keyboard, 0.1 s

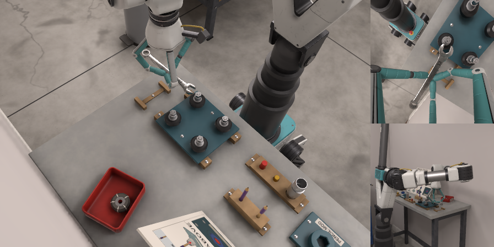R -8 662 523, 4 100 0, -68 3 -73, 9, tips 0 -16 167, 5 6 166, -7 6 165. Camera 705, 5 86 52, 100 -6 0

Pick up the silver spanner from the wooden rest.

> f1 x9
